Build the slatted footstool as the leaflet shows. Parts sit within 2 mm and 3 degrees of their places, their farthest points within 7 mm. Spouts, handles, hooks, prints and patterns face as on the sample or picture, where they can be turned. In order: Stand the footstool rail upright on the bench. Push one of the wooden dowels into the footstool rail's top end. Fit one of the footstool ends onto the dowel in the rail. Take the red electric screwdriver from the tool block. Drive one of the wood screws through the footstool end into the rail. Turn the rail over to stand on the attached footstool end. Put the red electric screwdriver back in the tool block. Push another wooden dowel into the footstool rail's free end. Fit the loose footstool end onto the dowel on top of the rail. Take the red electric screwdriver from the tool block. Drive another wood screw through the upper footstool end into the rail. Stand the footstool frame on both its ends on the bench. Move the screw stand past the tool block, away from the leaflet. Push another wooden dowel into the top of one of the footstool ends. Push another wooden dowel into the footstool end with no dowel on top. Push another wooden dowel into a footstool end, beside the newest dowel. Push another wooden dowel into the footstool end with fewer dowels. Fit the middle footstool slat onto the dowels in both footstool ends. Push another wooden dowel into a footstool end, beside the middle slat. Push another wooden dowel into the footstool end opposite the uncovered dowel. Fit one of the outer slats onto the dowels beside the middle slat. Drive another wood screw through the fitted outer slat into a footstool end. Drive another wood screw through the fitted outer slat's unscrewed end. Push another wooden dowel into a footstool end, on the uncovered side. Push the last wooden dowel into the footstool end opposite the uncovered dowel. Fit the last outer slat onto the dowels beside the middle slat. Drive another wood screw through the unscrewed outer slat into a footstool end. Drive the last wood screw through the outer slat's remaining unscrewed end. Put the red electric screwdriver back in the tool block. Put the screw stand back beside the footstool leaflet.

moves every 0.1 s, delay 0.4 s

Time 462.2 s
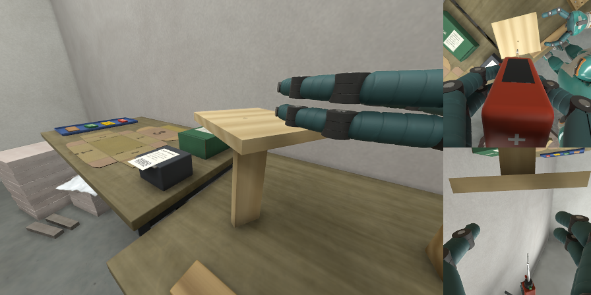C522 R530502293459499591409500459095t500443646i512555646m488555647e580541181 L509415319502600502515502401035t500526645i512474646m488475646e455395284 E536522

R500451501 L499545501e474512521
R501447501 L501550502e477512517
R500445500 L500549500499499500500e481513517
R500445499 L499549499e484516519
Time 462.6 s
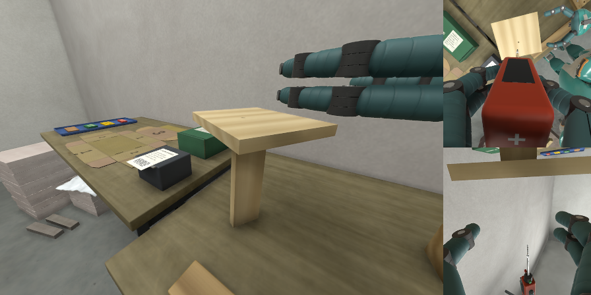C522 R530496293459499591409500459095t500443646i512555646m488555647e580540184 L510420319501600502515502401035t500526645i512474646m488475646e451396286 E536522

R500445500 L499547500e486514515
R500446501 L500540501
R501445500 L500528500
R501446499e507454534 L500514500
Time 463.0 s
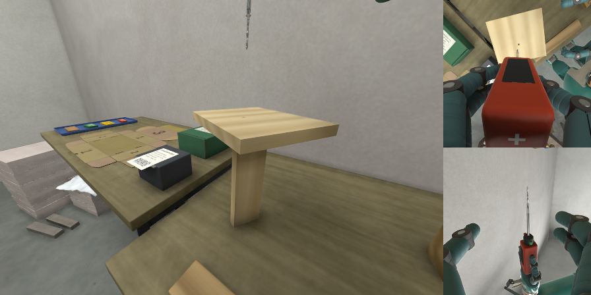C522 R530474293459500591409500459095t500443646i512555646m488555647e585531202 L510441320501600502516502401035t500526645i512474646m488475646e441401294 E536522

R500448499501500501500
R499455499
R501470499
R501504499
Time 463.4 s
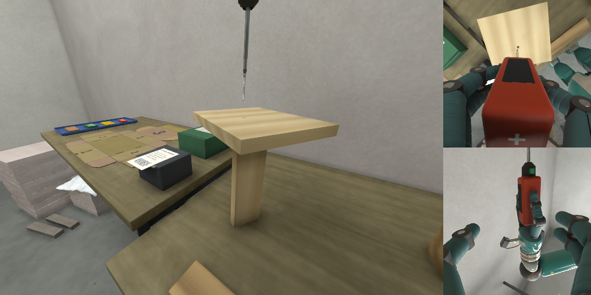C522 R530450293458500591409500458095t500443646i512555646m488555647e591513220 L510459320501600502516502401035t500526645i512474646m488475646e437406300 E536522

R500538499500500500500e495537484
R499553499e492552474
R499554498e491551468
R499554498e490548463
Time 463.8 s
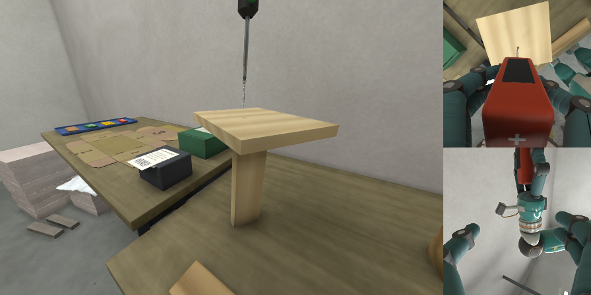C522 R530431292458499591409499458095t500443646i512555646m488555647e592496230 L510460320501600502516502401035t500526645i512474646m488475646e437407300 E536522

R499555499e488545459
R499554499e487540456
R499554498e487535454
R499555498e487531453
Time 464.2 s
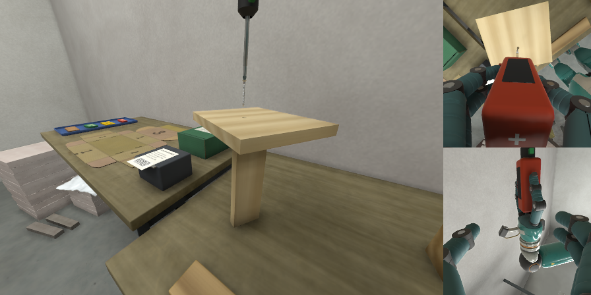C522 R530450292458499591409499458095t500443646i512555646m488555647e589514220 L510460320502600502516502401035t500526645i512474646m488475646e437407300 E536522

R499554499e488524455
R499555499499499500500e490518456
R500555498e492513458
R500554498
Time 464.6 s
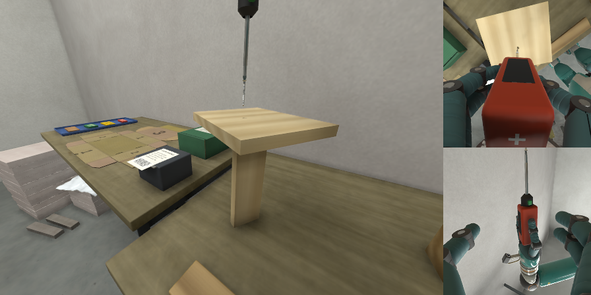C522 R530474292459499591409499459095t500443646i512555646m488555647e584533201 L510460320502600502516502401035t500526645i512474646m488475646e437407300 E536522

R500555499
R499554499
R499554499
R500553499
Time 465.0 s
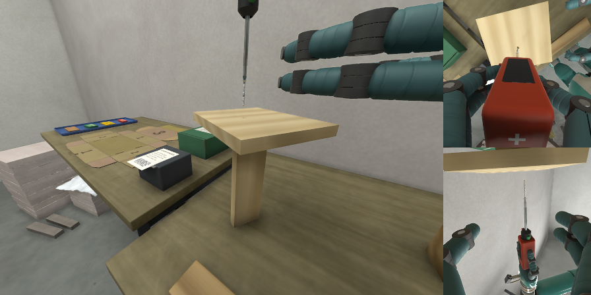C522 R529498291458499591409499458095t500443646i512555646m488555647e579541182 L510460320502600502516502401035t500526645i512474646m488475646e437407300 E536522

R500553500
R497551506
R492545516
R485529530
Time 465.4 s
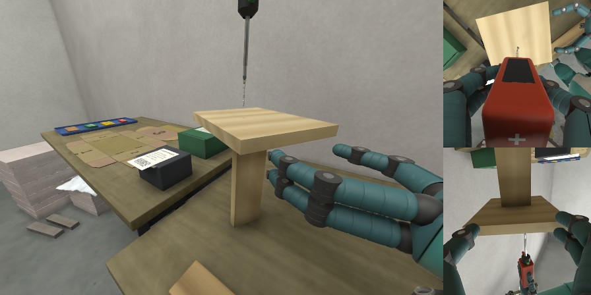C522 R529522291458499591409499458095t500443646i512555646m488555647e579542170 L510460320501600502516502401035t500526645i512474646m488475646e437407300 E536522

R481512541500500500500
R482503539
R486500530
R493499516
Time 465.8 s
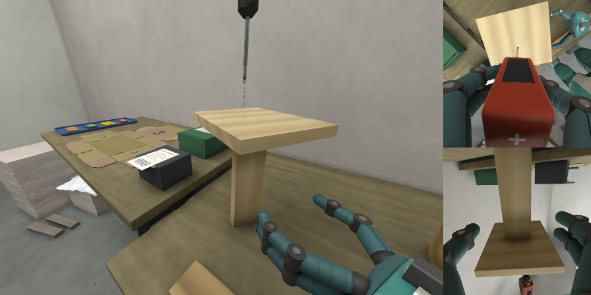C522 R528541293458499591409499458095t500443646i512555646m488555647e580541171 L510460320501600502516502401035t500526645i512475646m488475646e437407300 E536522

L500499499
hold
R500500499
hold
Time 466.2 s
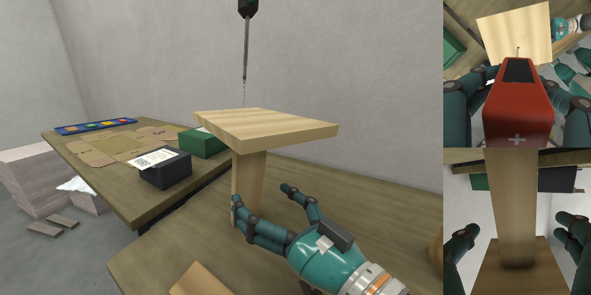C522 R520547310458499591409499458095t500443646i512555646m488555647e573544187 L510460320501600502516502401035t500526645i512475646m488475646e437407300 E536522

hold
R499499504
R498498509500501500500
R496498514
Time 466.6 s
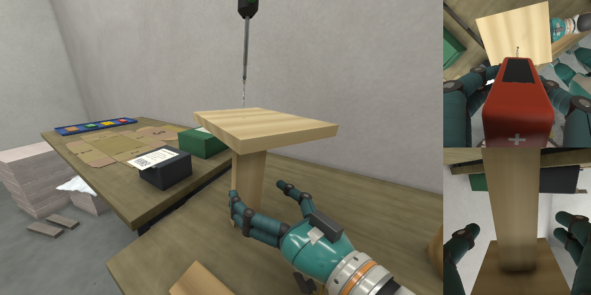C522 R519547311458499591409499458095t500443646i512555646m488555647e572544188 L510460320501600502516502401035t500526645i512475646m488475646e437407300 E536522

R494500516499501499500
R494500515
R495500512500501500500
R497500508
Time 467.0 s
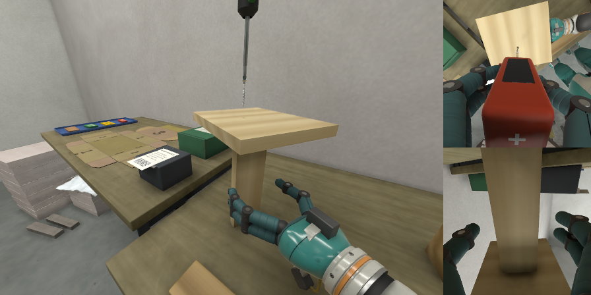C522 R519546313459499591409499459095t500443646i512555646m488555647e571544190 L510460320501600502516502401035t500526645i512475646m488475646e437407300 E536522

R498500505
R499500503
hold
hold
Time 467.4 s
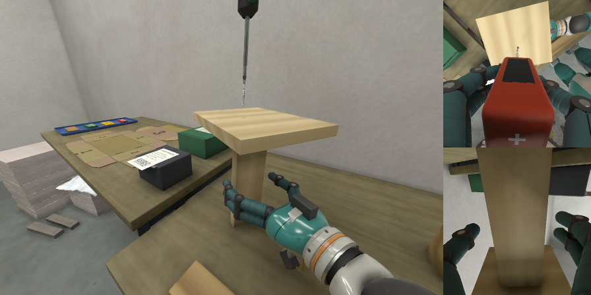C522 R517546319460500591409499460095t500443646i512555646m488555647e568544195 L510460320501600502516502401035t500526645i512475646m488475646e437407300 E536522

hold
Rt500511500i500491500m500492500
Rt500515500i500488500m500489500
Rt500513500i500488500m500489500
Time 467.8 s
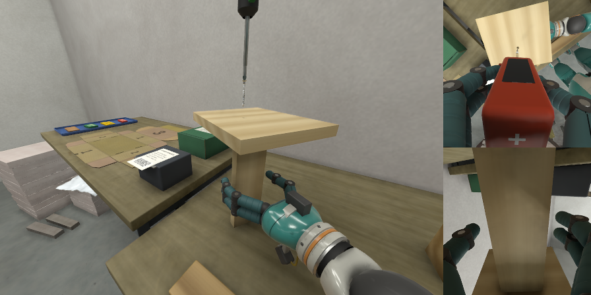C522 R516546321460500592408499460095t500443646i512555646m488555647e567544197 L510460320501600502516502401035t500526645i512475646m488475646e437407300 E536522

Rt500506500i500488500m500489500
Ri500488500m500488500
Rt500502500i500501500m500489500
Ri500495500m500495500
Rt500525495i500480496m500482496
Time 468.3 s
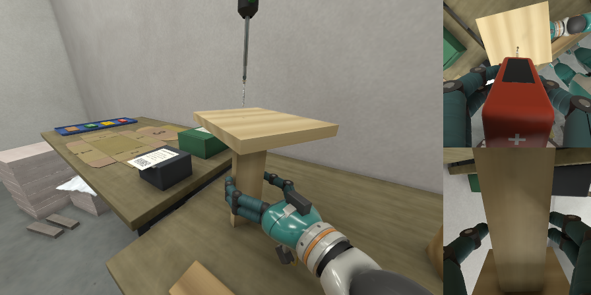C522 R516546321460500592408499460071t500457646i512544646m488545647e567544197 L510460320501600502516502401035t500526645i512475646m488475646e437407300 E536522

Rt500544485i500464490m500467491
Rt500549481i500461488m500462488
Rt500552477i500457485m500458485
Rt500551478i500456485m500457485
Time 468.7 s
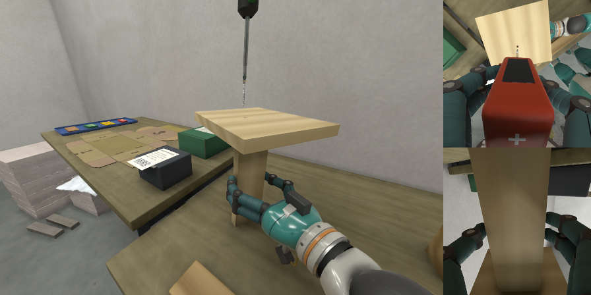C522 R516546321460500592408499460067t500456646i512540647m488539647e567544197 L510460320501600502516502401035t500526645i512475646m488475646e437407300 E536522

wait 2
L502502501
L503505502500500499500
L503507502
L502507501499501499500
L502507500
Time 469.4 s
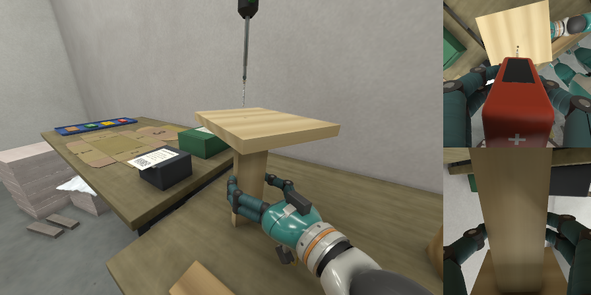C522 R516546321460500592408499460062t500459645i512538646m488538647e567544197 L510460320501600502516502401035t500526645i512475646m488475646e437407300 E536522

L501506500
L500504500
L500503500
hold
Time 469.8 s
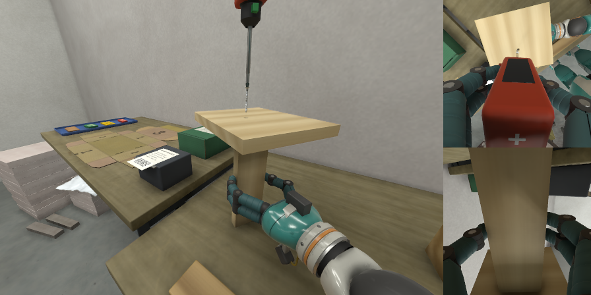C522 R516546321460500592408499460062t500459645i512538646m488538647e567544197 L511463321502600502516501401035t500526645i512475646m488475646e438408301 E536522

hold
L500504500
L499507499500500501500
L499510499
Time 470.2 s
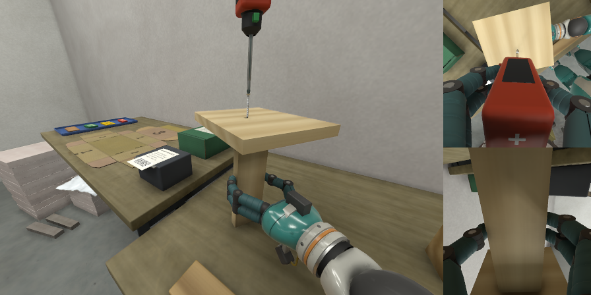C522 R516546321460500592408499460062t500459645i512538646m488538647e567544197 L511465321503600501515501401035t500526645i512475646m488475646e438409302 E536522

L499512500
L499513501t500453471i500536485m500536484
hold
L500497499500500500500
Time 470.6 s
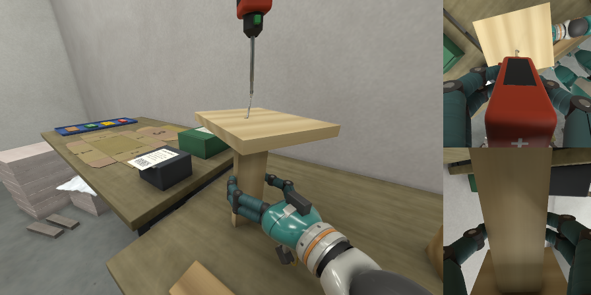C522 R516546321460500592408499460062t500459645i512538646m488538647e567544197 L511466321503600501515501401035t500527645i512475645m488475646e437409302 E536522

hold
Li500538482m500538482
hold
L500502500
